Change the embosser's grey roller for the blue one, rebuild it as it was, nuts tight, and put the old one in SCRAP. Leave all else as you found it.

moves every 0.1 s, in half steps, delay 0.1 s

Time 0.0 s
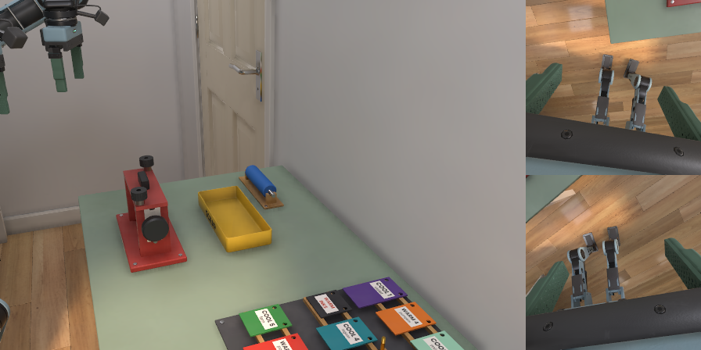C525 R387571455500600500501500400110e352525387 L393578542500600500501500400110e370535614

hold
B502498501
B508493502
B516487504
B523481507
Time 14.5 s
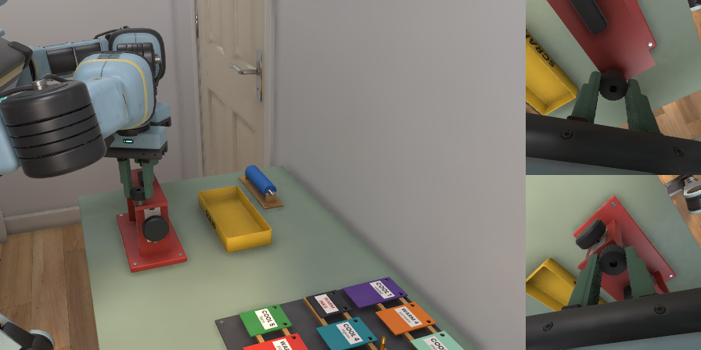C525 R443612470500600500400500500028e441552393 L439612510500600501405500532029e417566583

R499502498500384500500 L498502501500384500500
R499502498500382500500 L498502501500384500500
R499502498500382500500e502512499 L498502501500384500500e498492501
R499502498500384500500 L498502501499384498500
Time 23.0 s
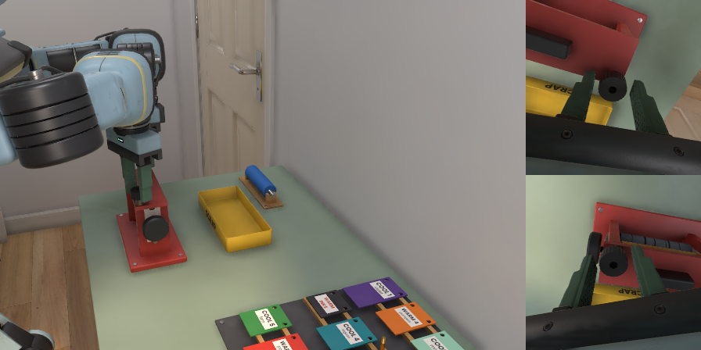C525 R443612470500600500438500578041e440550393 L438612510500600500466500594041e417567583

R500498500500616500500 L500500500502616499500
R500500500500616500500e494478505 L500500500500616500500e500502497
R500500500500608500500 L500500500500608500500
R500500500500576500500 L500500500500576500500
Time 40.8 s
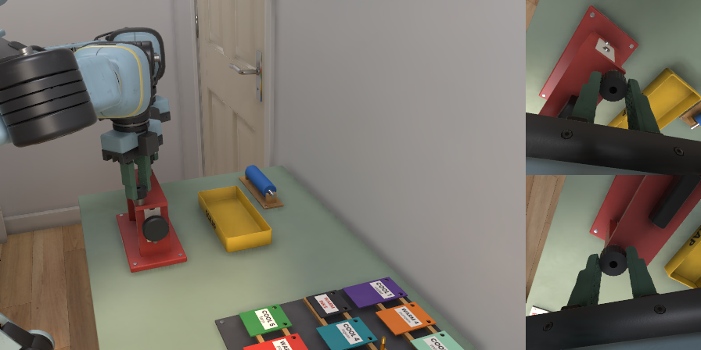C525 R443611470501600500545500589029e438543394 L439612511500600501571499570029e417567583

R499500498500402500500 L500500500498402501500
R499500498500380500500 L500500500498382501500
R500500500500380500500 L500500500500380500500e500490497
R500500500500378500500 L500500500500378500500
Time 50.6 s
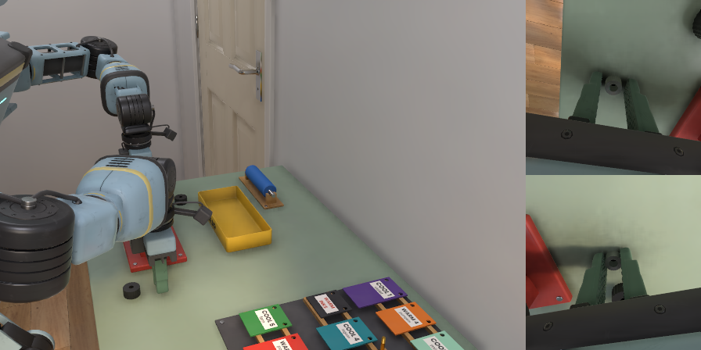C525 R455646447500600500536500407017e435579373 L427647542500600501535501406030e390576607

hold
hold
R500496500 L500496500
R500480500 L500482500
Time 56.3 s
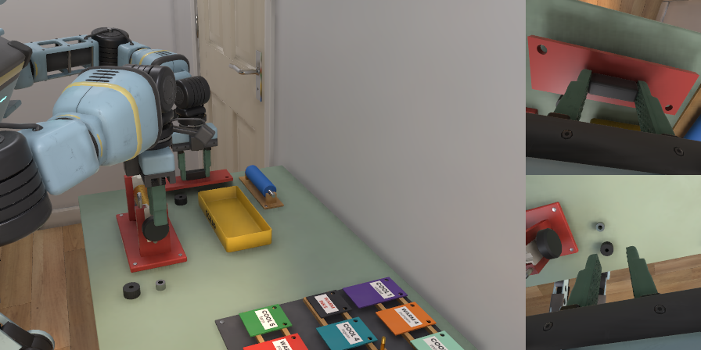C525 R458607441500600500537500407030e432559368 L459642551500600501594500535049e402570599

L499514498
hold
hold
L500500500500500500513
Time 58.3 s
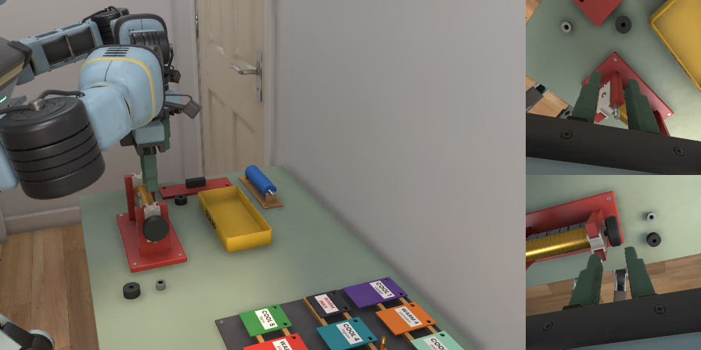C525 R449605469500600500537499407027e441557392 L440608519500600501569501427029e410554589

R492512523 L463490433500572500500e531494462
R496514515 L474504455498550501500e523504473
R499516508 L486518478498524501500e512508486
R499512506 L496518491498508501500
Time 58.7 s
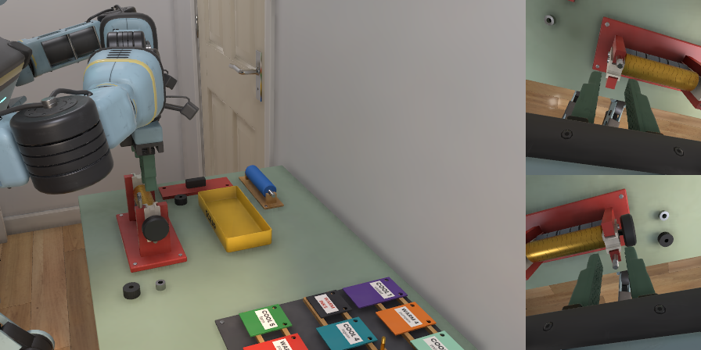C525 R448607472500600500536500407027e442557395 L435607509500600501537501407028e414553583

L499512498
L500502500500500500500
hold
hold
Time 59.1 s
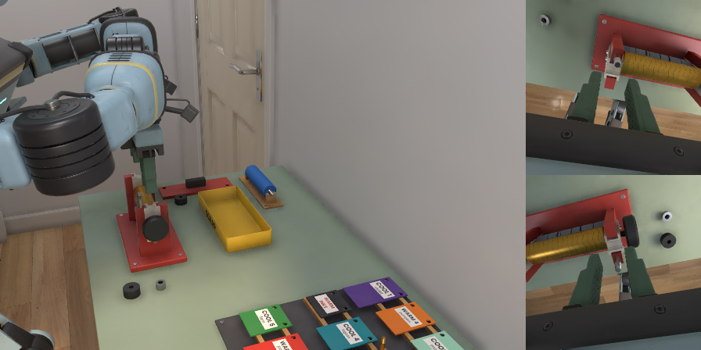C525 R448609473500600500537500407027e442558395 L434609509500600501535501406028e415554583

R500514497 L501514502
R500530497 L501530502
R499542498 L500544500
R499546498 L499546498
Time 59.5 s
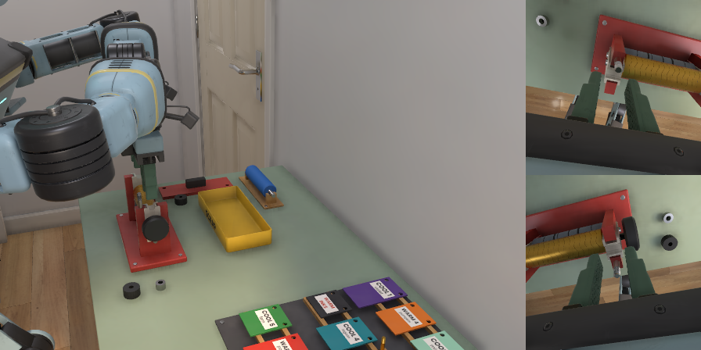C525 R448613472500600500537500407027e442560395 L434613509500600501535501406028e415556583

R500538500 L497540500
R500526500500498500487e500506497 L500526500500500500486
R500512500 L500512500
R500504500500500500500 L500504500
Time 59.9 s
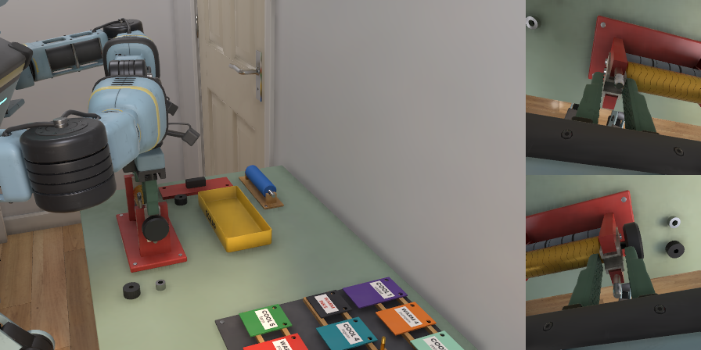C525 R448620472500600500537500407020e443564395 L434621509500600501535501406020e416561583

hold
R500498500 L500500500
R500484500 L500486500
R500464500 L500464500
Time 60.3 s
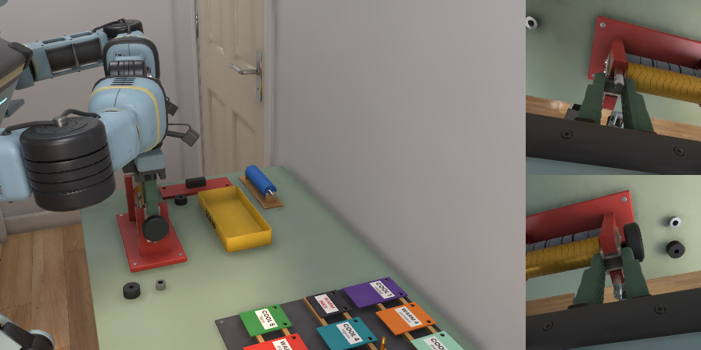C525 R448620472500600500537500407020e443564395 L434620509500600501535501406020e416561583

R500438500e498484501 L500434500e493460500
R502420499e494458502 L498418501e489448498
R503420498 L500412503e488454501
R505436496 L499426506e490468503
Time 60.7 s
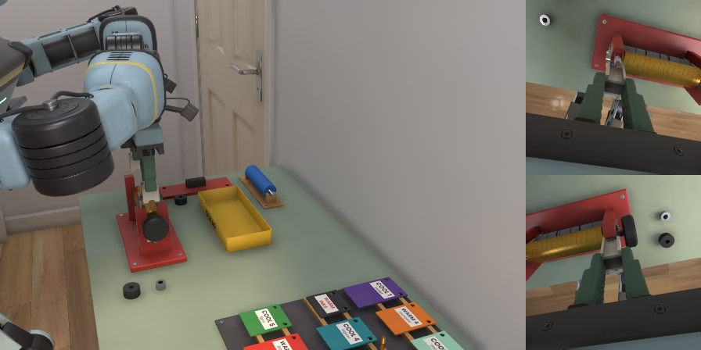C525 R448606472501600500537500407020e442558395 L434606509500600501535501406020e415553583

R514470485 L501458519e485484514
R526508471 L501496532
R541546457 L500540547
R551570447 L500572557
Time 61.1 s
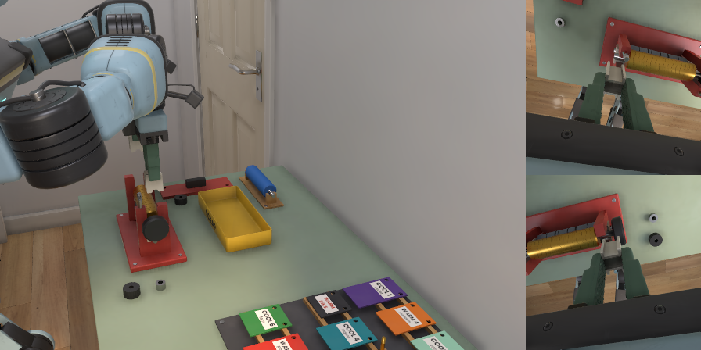C525 R452602468500600500537500407020e441554392 L434600514500600501535501406020e412550586

R555584439 L500594564
R555586439 L500600564
R545592449 L498604554e464546539
R533598463 L498604541
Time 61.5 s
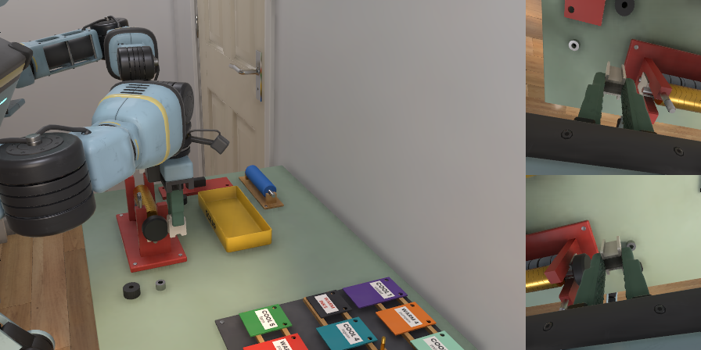C525 R463620455500600500537500407020e440565382 L434620527499600501535501406020e404561596

R517588480 L500592520
R505576494 L500576507
R500550500 L500552500
R498532501 L500534500
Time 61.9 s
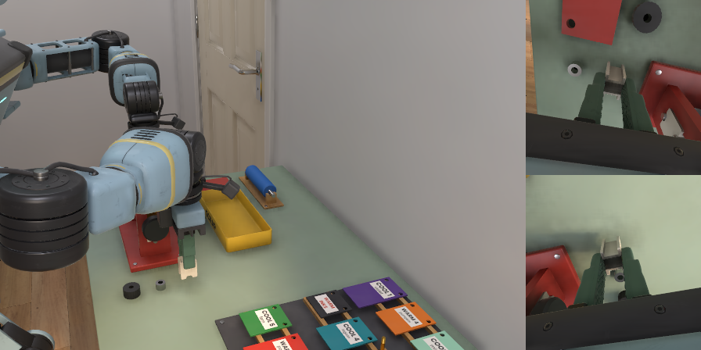C525 R467638452500600500537500407020e439574380 L434638531499600501535501406020e401570599

R498516501 L500518500
R500506500
hold
hold
R500500500 L500500500
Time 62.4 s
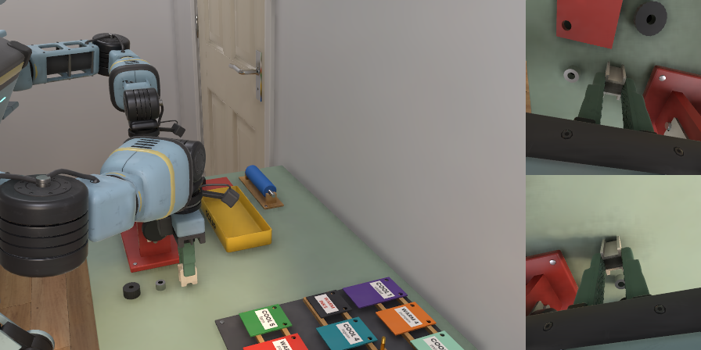C525 R467640452500600500537500407020e439576380 L434641531500600501535501406020e402572599

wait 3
R500500500500500500510 L500500500500500500510
R500500500500500500508 L500500500500500500508
hold
hold
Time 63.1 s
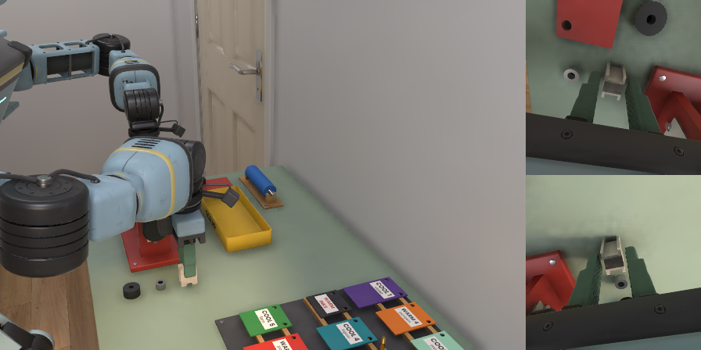C525 R467640452500600500537500407028e439576380 L434641531500600501535501406028e402572599

R500494500 L500498500
R500478500 L500490500
R501454502 L500478500
R501424502 L500468503
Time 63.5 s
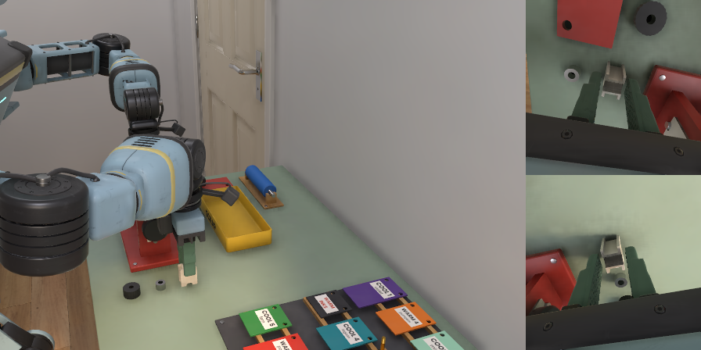C525 R466638452500600500537500407028e439575380 L434640531500600501535501406028e401572599

R496404505500508500500 L499460506
R489392518500524500500 L496452508
R476400535498546501500 L494446512
R462422553498568501500e511452544 L493444518
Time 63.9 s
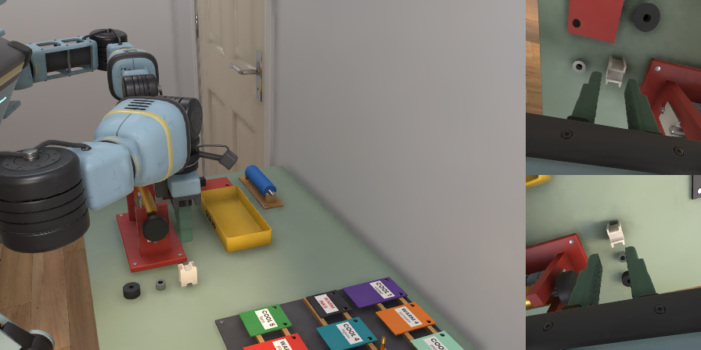C525 R465616454501600500525500403028e439564382 L433630532500600501535501406028e399567601

R454444566500584500521e508438551 L492446523
R451470569500592500500 L491448524
R450486570501596502500 L491450524500500500500
R448498571501596502500e505470561 L491454522e478478514
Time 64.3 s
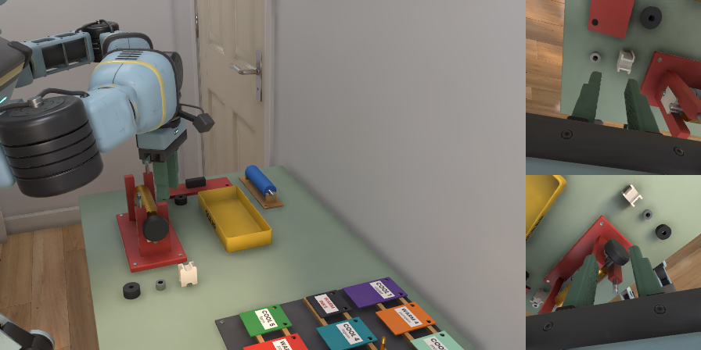C525 R455606468500600499464499407049e441555394 L431619537500600500535500406028e394563604

R449500573500596500500e501466562 L491462519e480478513
R454506566500588500500e501478562 L495466516
R462516553500574500500e501492552 L495472514
R477524532502548499500 L497478510
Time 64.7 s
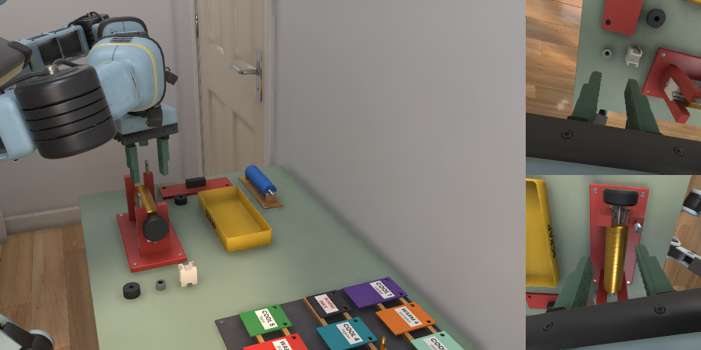C525 R446607481500600499418500443049e441550404 L430611541500600500535500406028e390560606

R489526516503522500500 L498484507
R496518505501506502500 L498492504
R498508501500502500500 L500496503
hold
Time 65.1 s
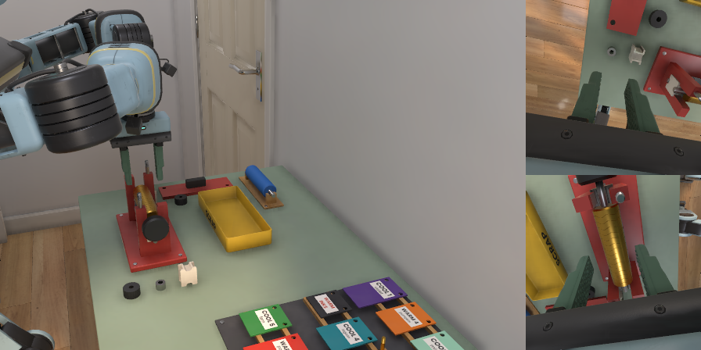C525 R442611486500600500407500463049e442551408 L429608542500600500535500406028e389559607

hold
R502520499
R502542499
R500562500
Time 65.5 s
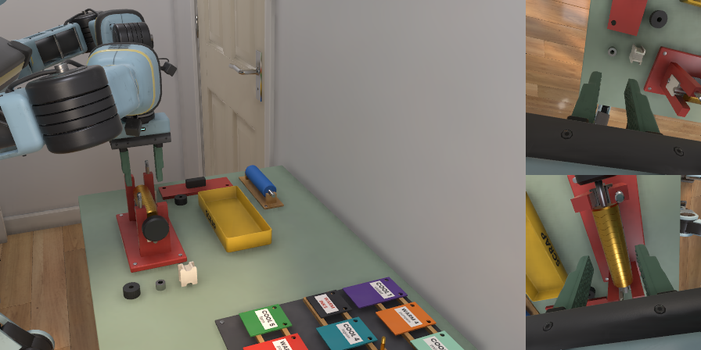C525 R442613486501600500407500463049e442552409 L429607543500600500535500406028e388559607

R501568502
R500560500
R500538500500500500475
R500518500
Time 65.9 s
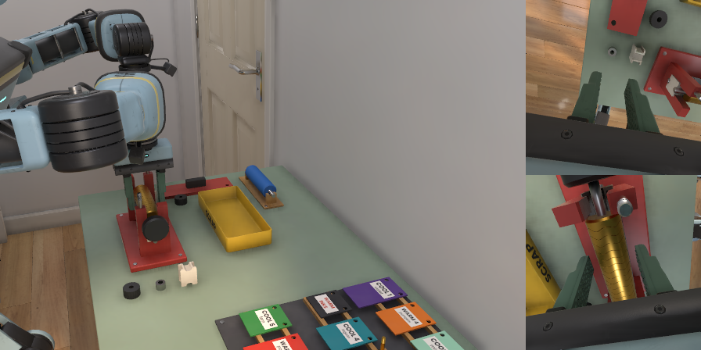C525 R442626486500600499407500463049e443559409 L429608543500600500535501406028e389559607

hold
hold
R499498498
R499484498
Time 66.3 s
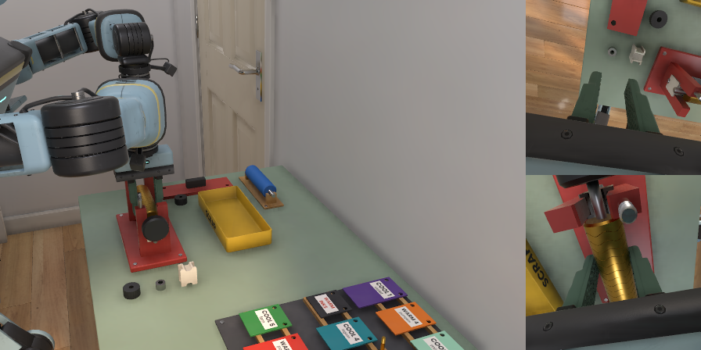C525 R443628486501600500407500463035e443560410 L429608543500600500535500406028e389559607

R499462498
R501426502e495454496
R501392504
R501384502
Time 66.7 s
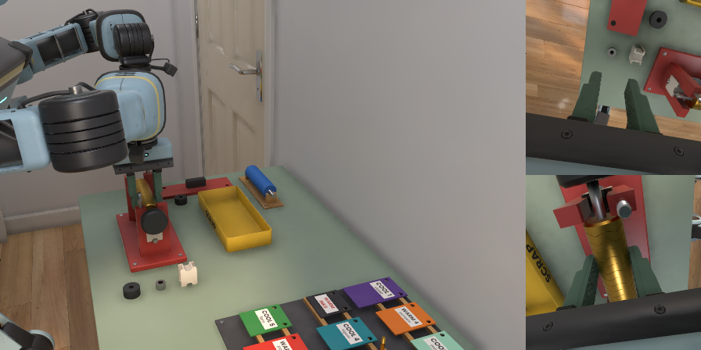C525 R443622486500600499407500463035e443556409 L430608542500600500535501406028e389559607

R504394499
R517430490
R533464481499500498500
R555506467
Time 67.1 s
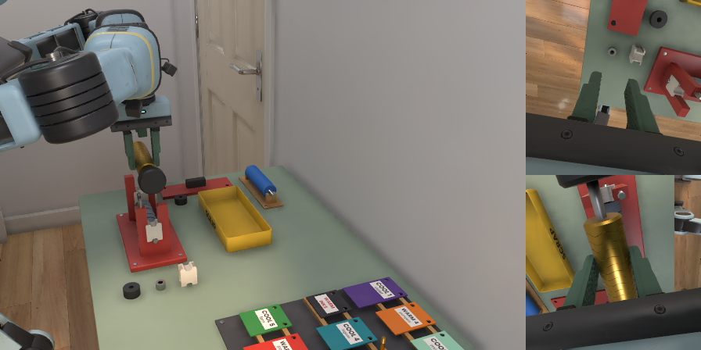C525 R444602485500600500407500463035e441547408 L429608543500600500535500406028e389559607

R575534454497500500500
R588552447497502500500
R591556445496502498500e505534469
R587560446496500498500e503532478
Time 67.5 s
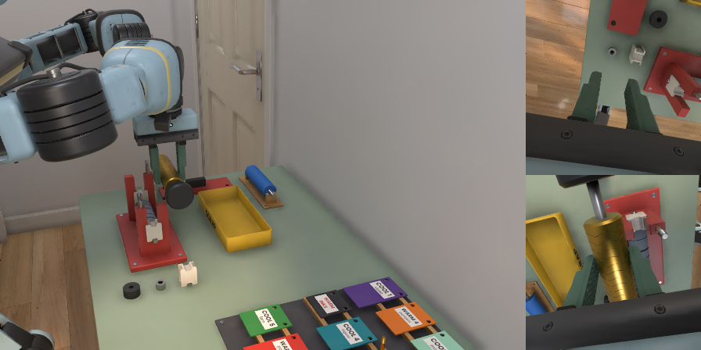C525 R461611475500600498407500463035e442554400 L430608543500600500535501406028e389559607

R580566450e505538486
R560582463498500497500e506548495
R536592478e504548499
R514588492e504546505
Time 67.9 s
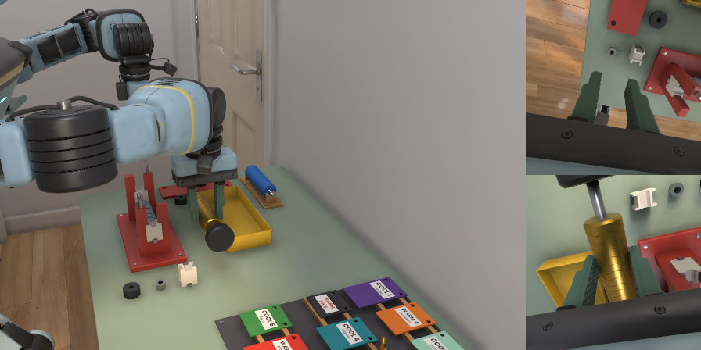C525 R477628465502600496407500463035e443564398 L430608542500600500535501406028e389559607

R503568500e502536506
R497546502e503522510
R497528502e502512509
R498508501
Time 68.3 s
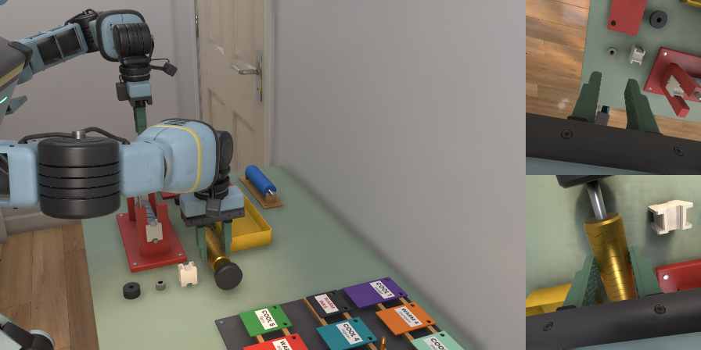C525 R478642465502600496407500463035e443570399 L430608543500600500535501406028e389559607

hold
hold
hold
R500492500500500500500
